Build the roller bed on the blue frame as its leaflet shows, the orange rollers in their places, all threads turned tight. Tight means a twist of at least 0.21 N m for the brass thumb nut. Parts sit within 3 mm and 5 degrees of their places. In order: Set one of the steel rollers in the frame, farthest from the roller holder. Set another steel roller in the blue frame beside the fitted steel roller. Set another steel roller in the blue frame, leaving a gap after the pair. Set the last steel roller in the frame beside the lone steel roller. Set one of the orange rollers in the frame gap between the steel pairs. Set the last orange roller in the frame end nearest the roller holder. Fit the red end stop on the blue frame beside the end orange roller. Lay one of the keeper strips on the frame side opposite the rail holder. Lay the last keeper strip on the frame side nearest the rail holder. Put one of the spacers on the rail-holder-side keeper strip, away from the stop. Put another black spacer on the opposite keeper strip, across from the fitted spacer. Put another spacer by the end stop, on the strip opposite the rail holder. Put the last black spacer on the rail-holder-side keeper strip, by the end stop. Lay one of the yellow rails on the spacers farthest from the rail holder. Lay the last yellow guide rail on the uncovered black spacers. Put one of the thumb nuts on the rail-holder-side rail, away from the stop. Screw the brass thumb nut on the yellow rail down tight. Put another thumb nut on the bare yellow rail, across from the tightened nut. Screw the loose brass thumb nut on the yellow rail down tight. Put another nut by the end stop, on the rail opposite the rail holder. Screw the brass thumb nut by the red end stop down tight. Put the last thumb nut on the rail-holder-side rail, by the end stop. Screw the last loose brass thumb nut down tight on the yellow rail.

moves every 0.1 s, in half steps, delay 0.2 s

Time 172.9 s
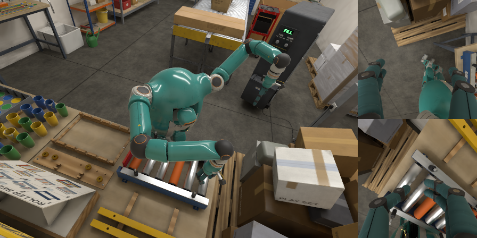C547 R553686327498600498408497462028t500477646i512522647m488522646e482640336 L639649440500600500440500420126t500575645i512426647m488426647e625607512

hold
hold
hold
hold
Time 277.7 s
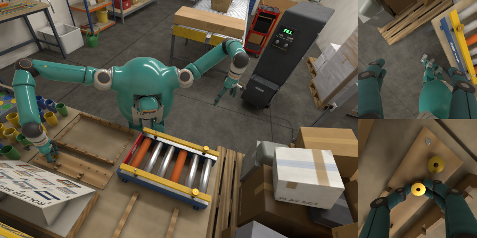C547 R355727366500600500463500593022t500481645i512519646m488521646e337629427 L584649429500600500421500438126t500575645i512426647m488426647e589607502

R500496500
R500472500
R500444500
R503418500
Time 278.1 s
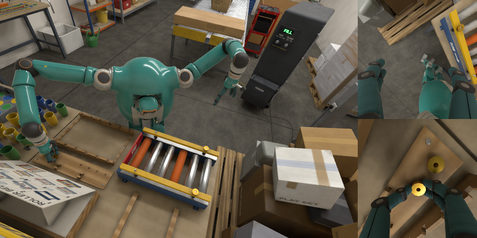C547 R355726366500600500463500593021t500481645i512518646m488520646e337629428 L584649429500600500421500438126t500575645i512426647m488426647e589607502

R507402501
R517396500
R533400498500496500500
R548418496500482500500
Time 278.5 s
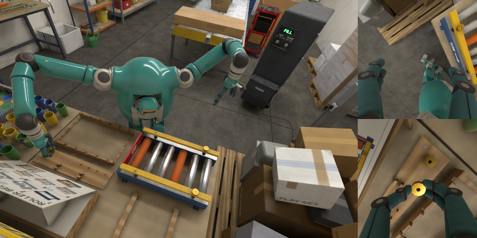C547 R356708366499600499463500593021t500481645i512518646m488520646e337623434 L584649429500600500421500438126t500575645i512426647m488426647e589607502

R559436496501464499500
R565456496501434499500
R571468496500410500500
R585482496500398500500
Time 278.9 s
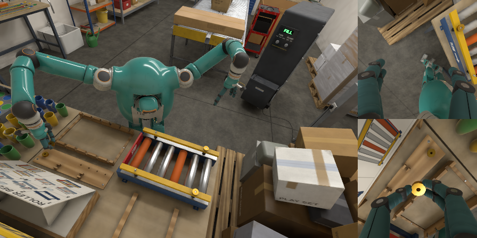C547 R367691366500600499446500584021t500481645i512518646m488520646e338623433 L584649429500600500421500438126t500575645i512426647m488426647e589607502

R598490494500396500500
R609496494500396500500
R614498494500396500500e526526416
R616498498500396500500
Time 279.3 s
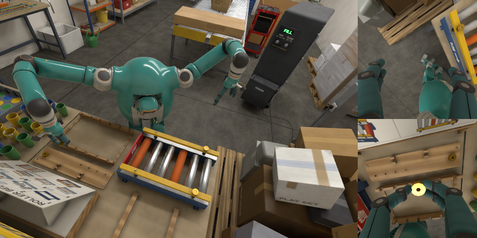C547 R386688365500600500403500525021t500481645i512518646m488520646e340628420 L584649429500600500421500438126t500575645i512426647m488426647e589607502

R615496503500396500500
R612502511503398500500
R611500512500398500500
R611500518499396499500
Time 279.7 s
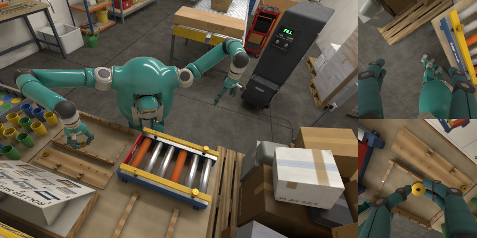C547 R410688365500600500413500451021t500481645i512518646m488520646e349634401 L584649429500600500421500438126t500575645i512426647m488426647e589607502

R608500527501396499500e572516423
R608500532500396500500
R607500537500398500500
R604496542500398500500
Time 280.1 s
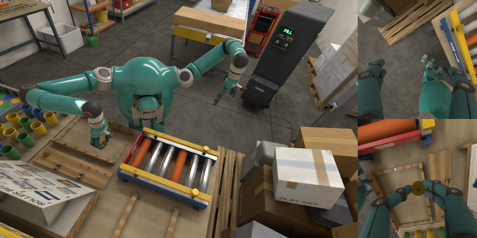C547 R434688370500600500472500404021t500481645i512518646m488520646e365639384 L584650429500600500421500438126t500575645i512426647m488426647e589607502

R603500549501398499500
R604500554501396499500e608508455
R601500556500396500500e614504463
R600500558500396500500e618506470
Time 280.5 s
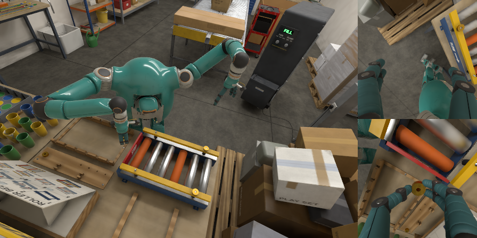C547 R456688380500600500546500411021t500481645i512518646m488520646e387642372 L584649429500600500421500438126t500575645i512426647m488426647e589607502

R600502558501398501500e616492481
R597500555501402501500e612478494
R587498551500408500500e602482501
R563506539501430499500e574502502
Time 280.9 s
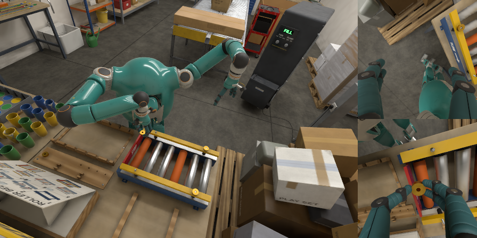C547 R478688392499600500595501468021t500481645i512518646m488520646e413640368 L584649429500600500421500438126t500575645i512426647m488426647e589607502

R539508523501456499500
R517504508501480499500
hold
R500500500
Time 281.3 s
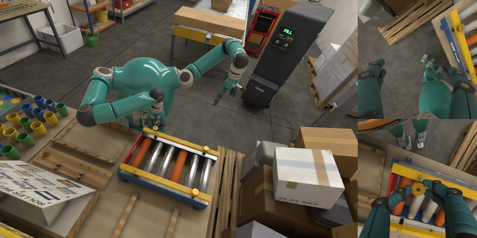C547 R490688399500600500599500512021t500481645i512518646m488520646e424640369 L584649429500600500421500438126t500575645i512426647m488426647e589607502

hold
hold
R500500500
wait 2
R500502500
R499506501
R500510503
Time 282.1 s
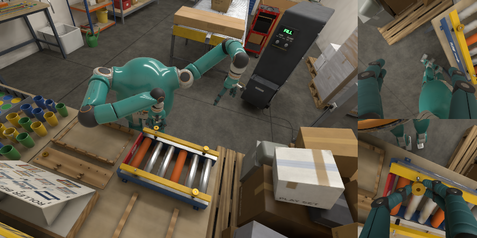C547 R490689400500600501599500513021t500481645i512518646m488520646e424640369 L584649429500600500421500438126t500575645i512426647m488426647e589607502

R500512503
R499512504
R499510504
R500510503
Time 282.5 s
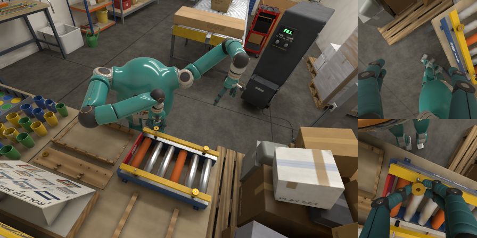C547 R490691400500600501599500513021t500481645i512518646m488520646e424642369 L584649429500600500421500438126t500575645i512426647m488426647e589607502

R499510501
R499512501
R500512500
R500512500
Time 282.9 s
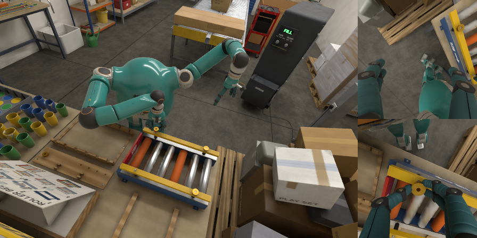C547 R490693401500600501599500513021t500481645i512518646m488520646e424643368 L584649429500600500421500438126t500575645i512426647m488426647e589607502

R500510500
R500510500
R501512499
hold
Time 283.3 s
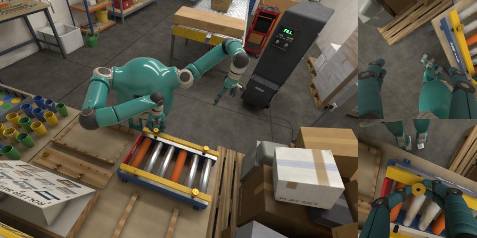C547 R490696401500600501599500513021t500481645i512518646m488520646e424645368 L584649429500600500421500438126t500575645i512426647m488426647e589607502

R500504500
hold
R500502500
hold
R501502499500530500500t500514495i500490497m500489497
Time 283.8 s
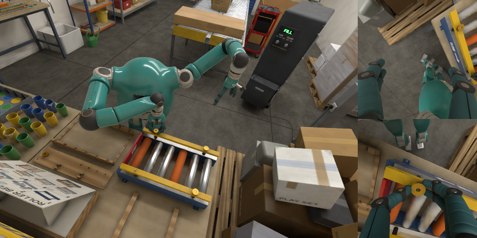C547 R490697401500600501599500513020t500481645i512518646m488520646e424645368 L584649429500600500421500438126t500575645i512426647m488426647e589607502

R504502499499576499500t500519492i500486495m500485495
R504502499497608500500t500520492m500485495
R503502497497618500500
R503502497499620499500t500519492i500488496m500487495
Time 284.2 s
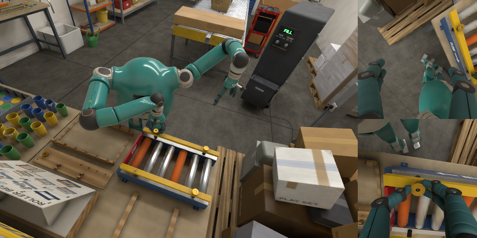C547 R490697401500600500595500467019t500481645i512516646m488519646e424644368 L583649429500600500421500438126t500575645i512426647m488426647e589607502

R503502497499618499500t500518492i500489496
R501502496499620499500
R501502496499620499500t500518493m500488496e496484501
R501502496499620499500
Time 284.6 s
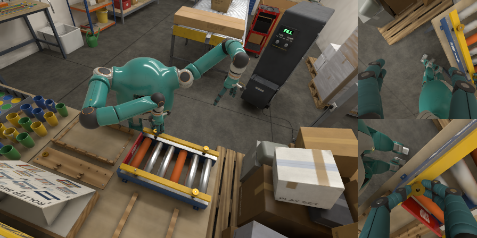C547 R491697401500600500537500407019t500481645i512516646m488518646e425643369 L584649429500600500421500438126t500575645i512426647m488426647e589607502

R500502497499620499500m500487496
R500502497499620499500
R500502497499620499500
R500502497499620499500
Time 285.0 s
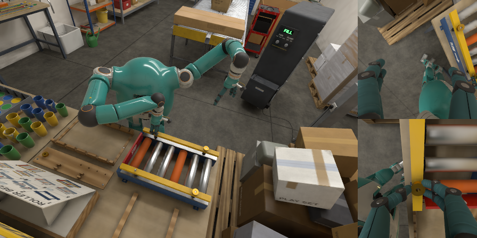C547 R491697401500600500453500412019t500481645i512516646m488519646e424640369 L584649429500600500421500438126t500575645i512426647m488426647e589607502

R499502499500620500500
R499502499500620500500e500480503
R499502499500620500500
R499502499497618500500
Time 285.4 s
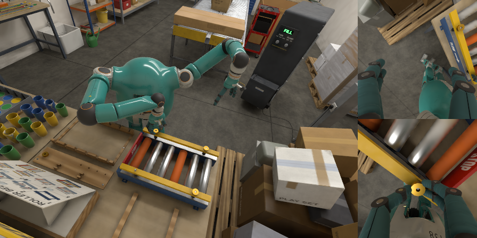C547 R491697401500600501402500479019t500481645i512516646m488519646e424637369 L584649429500600500421500438126t500575645i512426647m488426647e589607502

R499502499497618500500
R497502500499618499500
R499502501499618499500
R500502500500618500500
